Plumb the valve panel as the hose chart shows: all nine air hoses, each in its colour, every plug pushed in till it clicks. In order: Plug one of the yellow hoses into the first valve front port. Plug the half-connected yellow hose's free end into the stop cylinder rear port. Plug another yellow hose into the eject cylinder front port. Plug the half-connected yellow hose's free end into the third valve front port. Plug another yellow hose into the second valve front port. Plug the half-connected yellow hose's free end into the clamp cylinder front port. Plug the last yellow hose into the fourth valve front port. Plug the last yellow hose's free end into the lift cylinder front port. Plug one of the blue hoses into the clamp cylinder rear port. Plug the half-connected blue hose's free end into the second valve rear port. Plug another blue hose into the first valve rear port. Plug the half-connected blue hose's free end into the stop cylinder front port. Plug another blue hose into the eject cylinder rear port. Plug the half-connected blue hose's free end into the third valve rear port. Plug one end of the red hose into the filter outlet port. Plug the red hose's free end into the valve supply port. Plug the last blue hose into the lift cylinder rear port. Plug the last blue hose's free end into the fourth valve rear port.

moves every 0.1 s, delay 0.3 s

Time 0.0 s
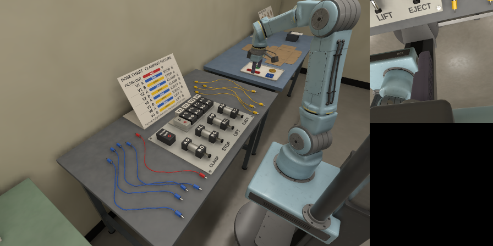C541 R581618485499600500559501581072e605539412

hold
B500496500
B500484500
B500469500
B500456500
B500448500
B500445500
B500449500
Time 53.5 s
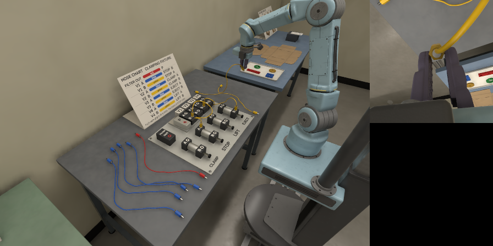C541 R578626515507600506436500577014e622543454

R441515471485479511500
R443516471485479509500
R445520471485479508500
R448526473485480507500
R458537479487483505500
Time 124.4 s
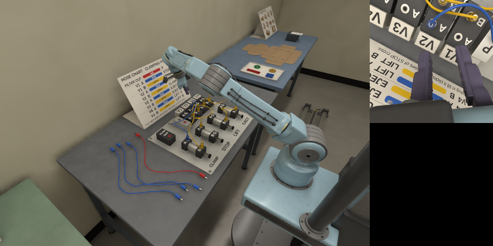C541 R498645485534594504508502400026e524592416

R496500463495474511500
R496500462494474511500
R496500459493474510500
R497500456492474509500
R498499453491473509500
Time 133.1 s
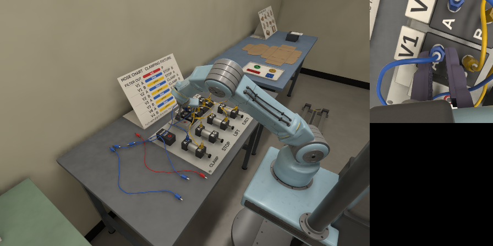C541 R494667476506585552599500489014e526577391

R499507499
R499508499
R500507500500500501500
R500505500
hold
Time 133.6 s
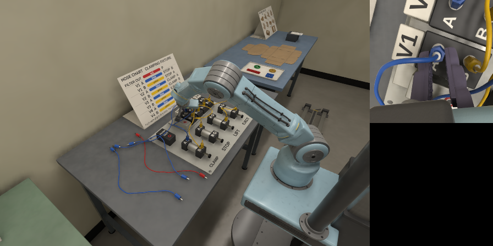C541 R494670476506585552600499490014e525578391

hold
R500503500
hold
R500504500
R500507500
R500511500
R500513500
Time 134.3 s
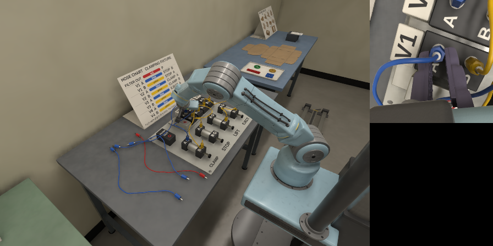C541 R494671476505585552600500490014e525579392

R500515500
R500514500
hold
R500506500
R500502500
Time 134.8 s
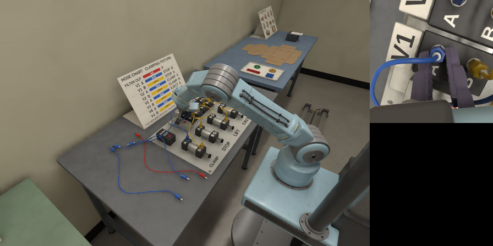C541 R494673476505584553600500490015e524581392

hold
hold
R499501500499500500512
R497501500
hold
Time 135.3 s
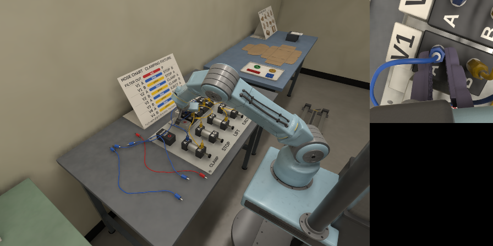C541 R494673476505585553600500490014e524581392

hold
hold
hold
hold
R500493497
R499485493
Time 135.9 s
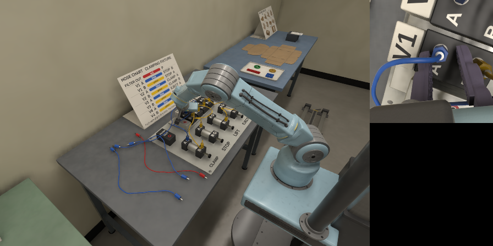C541 R493674476505585552600500490027e524581392

R498471486
R496459482499501500500
R493451481495503501500
R488454482490505502500
R478469478485509503500
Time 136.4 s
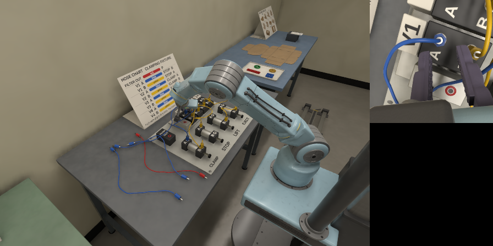C541 R493664471505585552600500490027e526577389

R469487472480512505500
R461504469477515507500
R458512470477516508500
R454517473477517508500
R453518477477517508500
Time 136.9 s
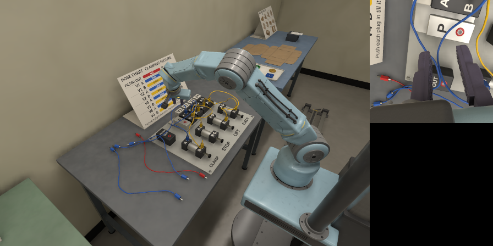C541 R481648459505596528597502475027e533569389

R454519480477517510500
R455519481478518512500
R459518483480518513500
R461517483482518515500
R463517485483519517500
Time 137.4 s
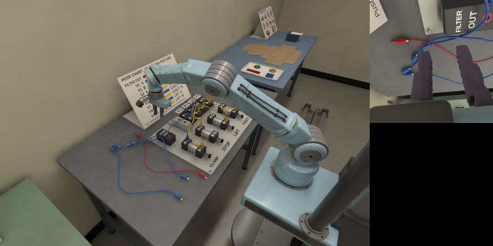C541 R460655446494599490585500448027e524583402

R465518486485519519500
R468519489487517519500
R472519490489515518500
R481518494492511513500
R489515497495506508500
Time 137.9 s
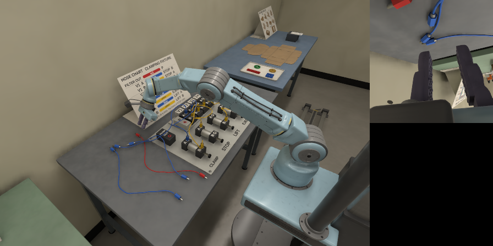C541 R439664438460586467563499422027e521592409

R495508499498503504500
R499504500
hold
hold
R498506499498499503503
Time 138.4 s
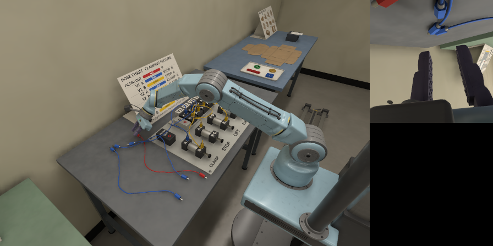C541 R430672434438571466549500413027e521595412

R495512496496498506500
R492519494494497509500
R490522492493496511500
R493523494495497510500
R496519495496499507500
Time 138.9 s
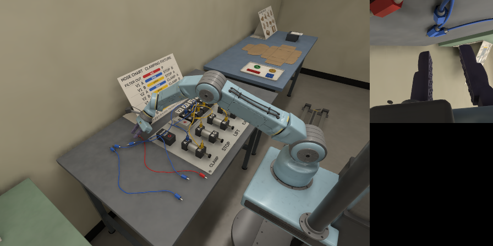C541 R428676433435565462550500414030e520598414

R498513496
R498509499499500502500
R499505499
hold
hold
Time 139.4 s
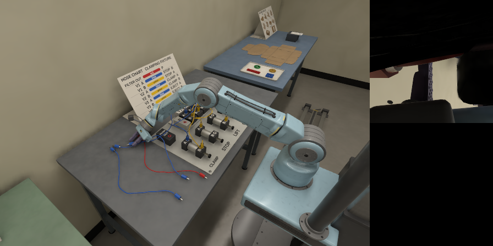C541 R425686430428554455553500415030e519608421

hold
R500499500500500500471
hold
R500500500
hold
hold
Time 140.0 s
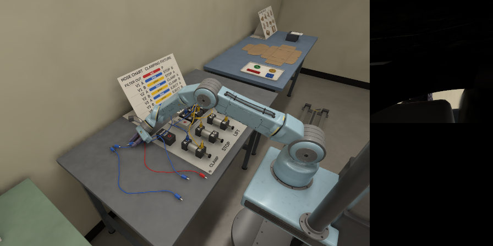C541 R425686430428553455553500415029e519609422

hold
hold
hold
R500493500500498499500
R502484500501495499500
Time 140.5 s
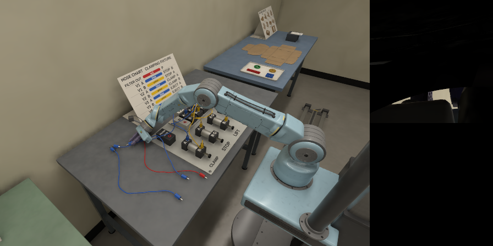C541 R425686430428553455553500415015e519609422

R509469499503490497500e504481494
R519459498505485494500e507472491
R532454498509482491500
R542457499513481488500
R549461499517481487500
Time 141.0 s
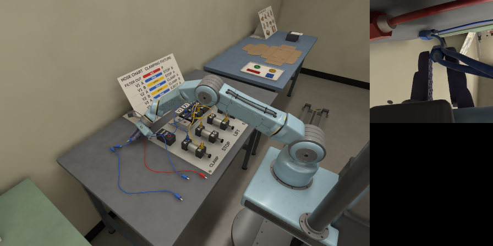C541 R428677430435557449562501422015e520605421

R552465499519482487500
R556466499522484488500
R556468499524486490500
R558468498525488492500
R558469498526491493500
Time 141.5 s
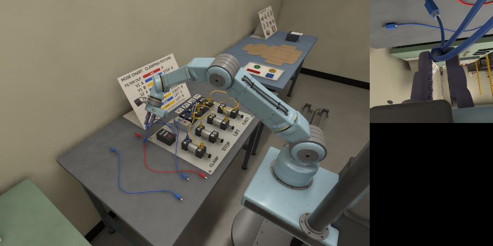C541 R452655429466582453585505447015e529581412

R559469497528493495500
R560471497528494496500
R562477499527494496500
R564483501525492495500
R563496504522488492500
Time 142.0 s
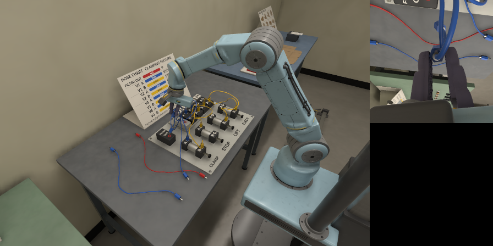C541 R484638428482598494594515469015e550554391

R561510508519484490500
R555526510516482489500
R548537511514482488500
R534545509512484490500
R522548506511487494500
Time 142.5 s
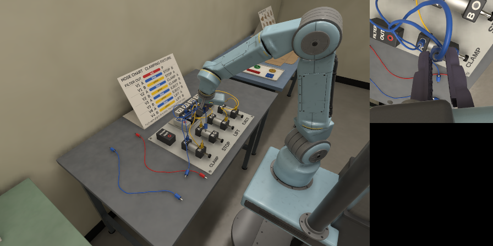C541 R514635430490595529599513493015e577540378

R512547503509490498500
R505542501507493500500
R502530500505497501500
R501518500503498501500
R501508500
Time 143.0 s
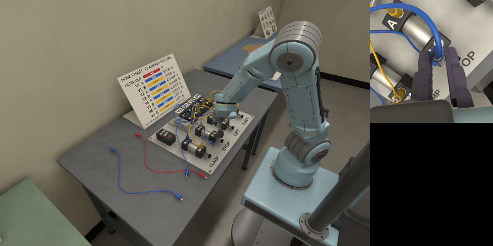C541 R530660434491587548597498522014e562547371

hold
hold
hold
hold
hold
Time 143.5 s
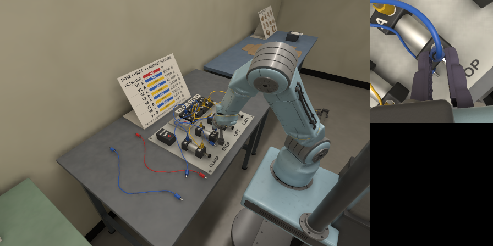C541 R531667434489585551597498525014e549556364

R499502500501500500500
R499504500501501500500
R499506499
R500507500
R500506500
